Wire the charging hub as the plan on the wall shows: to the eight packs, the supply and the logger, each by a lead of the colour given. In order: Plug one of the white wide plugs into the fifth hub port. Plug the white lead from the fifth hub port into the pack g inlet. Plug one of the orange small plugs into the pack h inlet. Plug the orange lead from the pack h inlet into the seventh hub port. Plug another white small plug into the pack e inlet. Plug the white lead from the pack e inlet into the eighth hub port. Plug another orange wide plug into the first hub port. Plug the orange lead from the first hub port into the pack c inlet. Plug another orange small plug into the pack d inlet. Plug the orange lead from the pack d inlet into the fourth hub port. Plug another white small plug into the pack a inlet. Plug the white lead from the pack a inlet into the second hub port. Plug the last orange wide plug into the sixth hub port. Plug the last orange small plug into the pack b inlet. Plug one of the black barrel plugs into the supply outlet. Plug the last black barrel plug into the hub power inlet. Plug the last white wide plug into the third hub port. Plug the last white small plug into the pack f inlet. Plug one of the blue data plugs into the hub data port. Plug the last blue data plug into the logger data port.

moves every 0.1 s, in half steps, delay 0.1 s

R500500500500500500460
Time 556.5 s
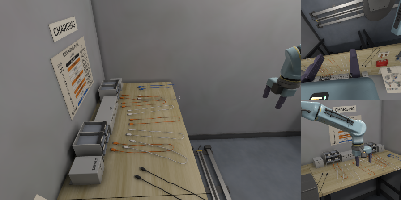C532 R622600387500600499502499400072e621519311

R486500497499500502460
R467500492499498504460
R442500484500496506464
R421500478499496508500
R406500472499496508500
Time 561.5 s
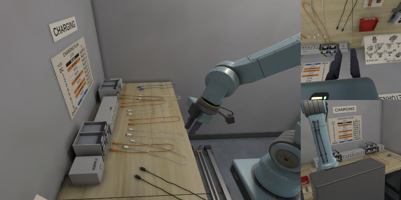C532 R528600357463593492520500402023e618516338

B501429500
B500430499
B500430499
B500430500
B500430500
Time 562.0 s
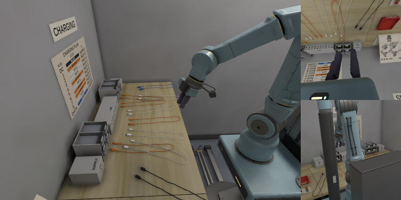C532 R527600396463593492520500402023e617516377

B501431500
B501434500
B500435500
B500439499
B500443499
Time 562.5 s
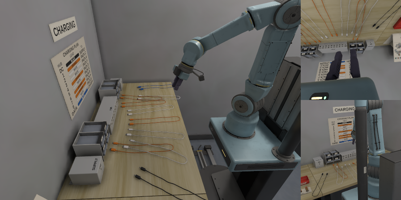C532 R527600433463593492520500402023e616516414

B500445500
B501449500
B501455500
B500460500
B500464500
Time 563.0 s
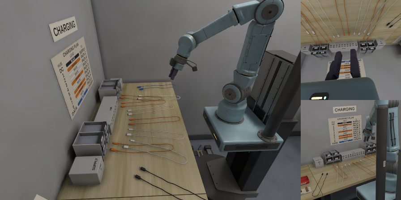C532 R526600462463593492520500402023e615516447

B500469499
B500475499
B500480500
B500485500
B500492500
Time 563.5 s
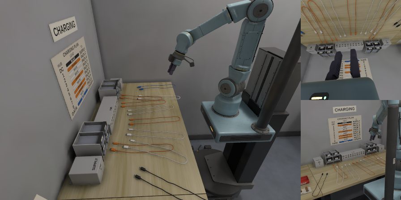C532 R525600476463593492520500402023e615516460

hold
hold
hold
hold
R485514501
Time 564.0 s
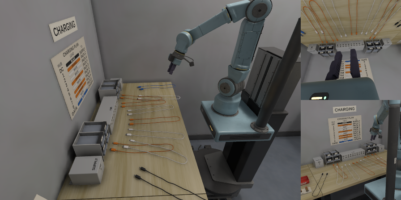C532 R525600476463593492520500402023e615516461

R469532503
R450552507
R440562507
R430570505
R428572503
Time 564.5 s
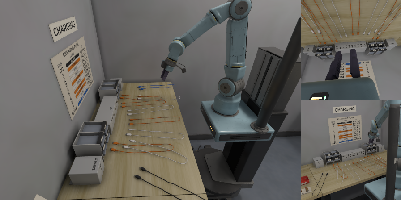C532 R512614478464593492520500402023e596518484

R428574503500500500500
R428576504
R431574506
R429574507
R428572509
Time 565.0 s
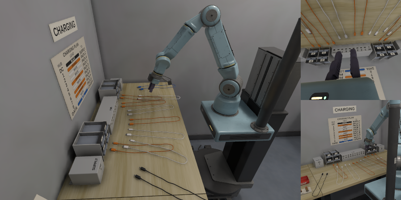C532 R492634479464593492520500402023e569530493

R429574507
R431574508
R431572508
R438570506
R447570503
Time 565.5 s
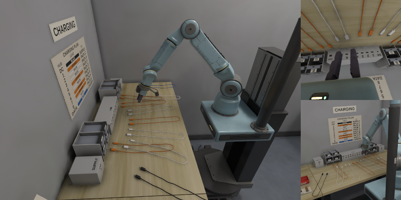C532 R474654481464593492520500402023e546547494

R459564501500500500500
R466560500
R475550499
R482538495502500501500
R492520499
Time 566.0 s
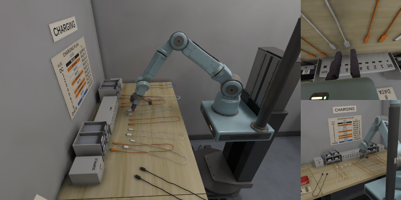C532 R465669480464593492521500402023e535559493

hold
hold
hold
R492514499
R487528499
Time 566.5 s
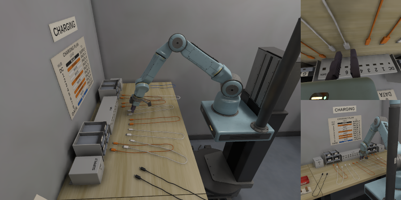C532 R464671480464593493520500402023e534561493

R485534499
R487526499
R493516502
R497506503
hold
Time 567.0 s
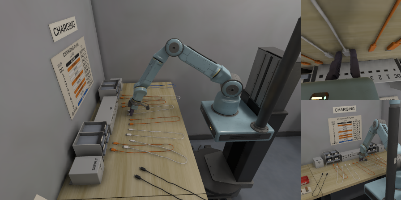C532 R462677480464593492521500402023e530566492

hold
R502500501500500500477
hold
R500500500
hold
hold
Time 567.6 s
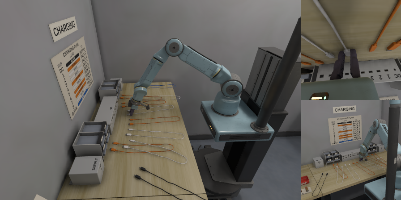C532 R462677481464593492520500402015e530566492

hold
hold
hold
R506484502
R512464502500502500500
R504448500500506500500
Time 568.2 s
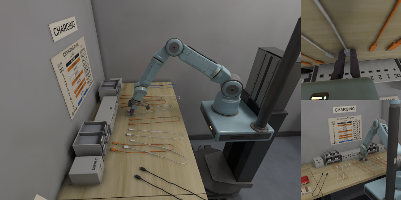C532 R463674481464593493520500402014e532563493

R488448493500512500500
R461468483500518500500
R442488478501522498500
R439502481501518498500
R447502488502510501500
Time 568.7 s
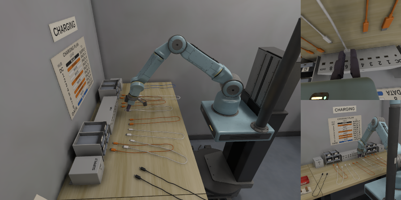C532 R454666477464593498506500400014e530563484

R457504494501506503500
R467506498
R481502499
R494500500
R498498499500500500500
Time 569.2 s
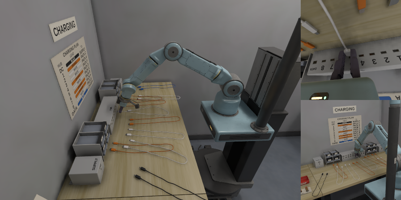C532 R445667476463593500502501400014e527568482

R500500500
R500500500
R496500500
R492500499499500497500
R490500498
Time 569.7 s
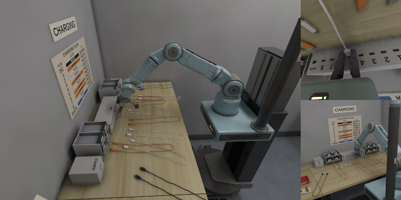C532 R444666476464593500502501400014e527569483

R489500500
R489500500
R491500501
R491500501
R487500499
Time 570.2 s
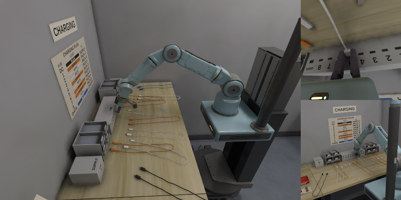C532 R442666476465594499502500400014e526571483

R485500499
R483500500
hold
R485502499
R487500499
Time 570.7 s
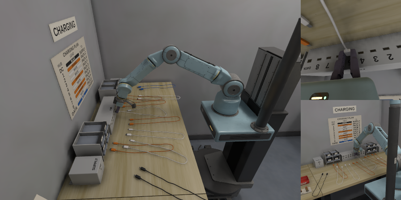C532 R440666476465594500502500400014e525573483

hold
R485500501
R483502500
R498502499500500500500
R498502499501498503500
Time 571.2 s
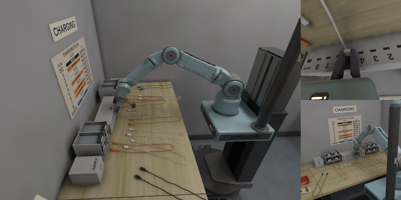C532 R440666476466594500501500400014e524574483

hold
hold
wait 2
R498500499499500502500
hold
hold
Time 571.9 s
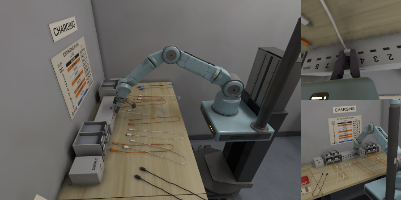C532 R440666476465594500502500400014e525573483

R501500498
R503500499
hold
hold
R503500497500500500510
R503500497500500500504
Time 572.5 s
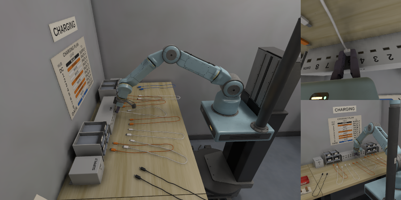C532 R440666476464593500502500400015e525572482

hold
R500500500
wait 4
R506482500
R516466502
R533468515500496500500
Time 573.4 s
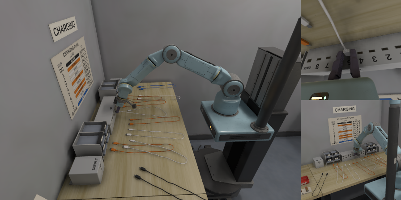C532 R441665476464593500502500400018e526571482

R548482531500490500500
R564492550500486500500
R574496558500482500500
R576500559499482502500
R567504554499484502500
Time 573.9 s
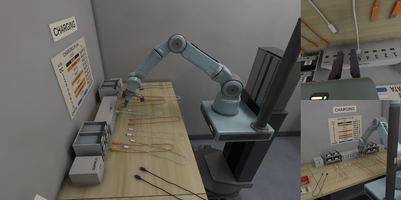C532 R458660487464593496514501401018e537557496

R538516534500490500500
R510528514
R499524504
hold
hold
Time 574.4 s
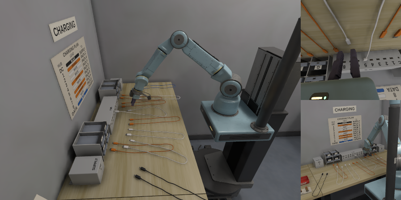C532 R464664493464593493520501402018e539558502

hold
R496510499498494499500
R493520497498492499500
R488528498500494500500
R487530495
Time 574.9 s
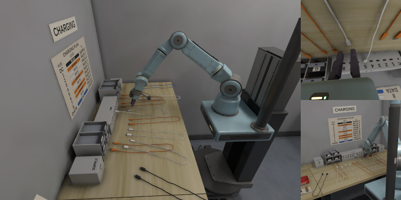C532 R463667493465593491523500403018e537562504

R488532498
R488530498
R488528498
R490526498
R494516500
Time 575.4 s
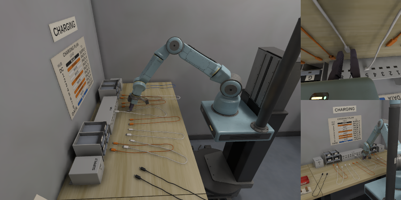C532 R460676492465593491524500403018e532569503

R497504503
R499500504500500500482
hold
hold
hold
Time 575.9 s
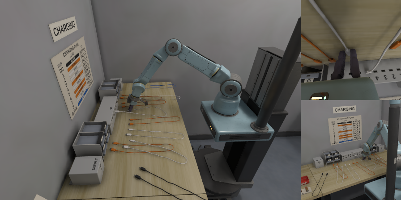C532 R459677492465593491524500403012e532569503

hold
hold
hold
hold
R508480501
R514462509
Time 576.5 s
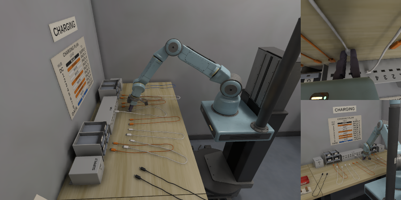C532 R459677492465593491524500403011e532569503

R508452535500506500500
R494458560500510500500
R478474579500514500500
R466492594500518500500
R460502598500518500500
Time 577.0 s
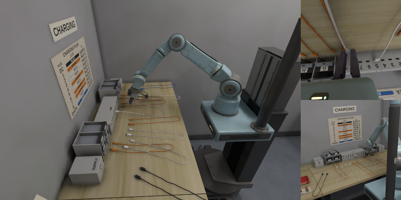C532 R458667507464593494515500401011e537567511

R462500593500516500500
R463500576500514500500
R460504555502510501500
R461506528502506501500
R467504509
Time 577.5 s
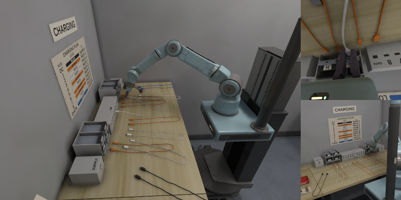C532 R448667526464593499504500400011e535576517

R478502502
hold
hold
hold
hold
R496500500
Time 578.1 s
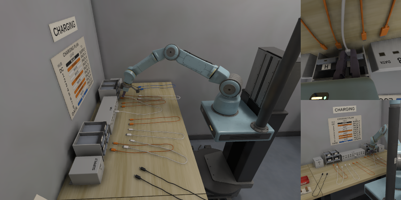C532 R443668528463593499503500400011e532581516

R489498500499502502500
R490500498
R492500499
R491500501
R489500500
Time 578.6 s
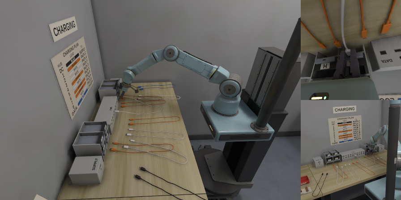C532 R441668528463593499502500400011e531583516

R492500499
R490500498
R488500498
R487500499
R487500499
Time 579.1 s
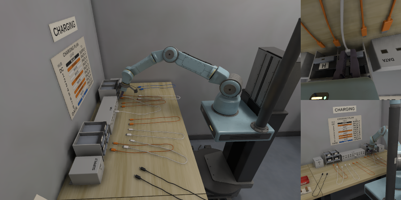C532 R440668528464593499501500400011e530584515

R485500501
R483500500
hold
R485500499
hold
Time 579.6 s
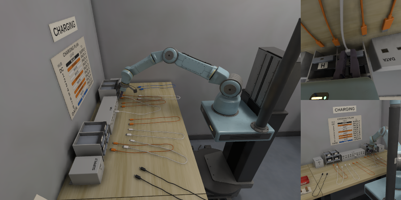C532 R439668528464593499501500400011e529585515

R498502499500500500500
R498502499501500503500
hold
hold
hold
hold
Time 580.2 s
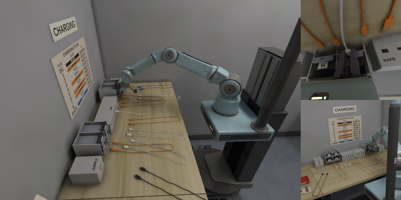C532 R439668528464593500501500400011e529585514

R498500499499498502500
R500500500
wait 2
R501500498
R503500499
hold
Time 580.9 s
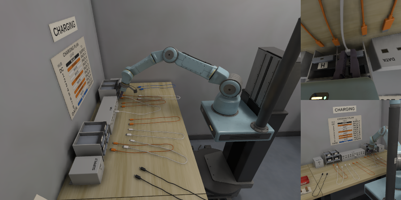C532 R439668528463593499502500400011e530584515

hold
R503500499498500499510
R503500497498500499504
R503500497501500498500
hold
R500500500500500500500
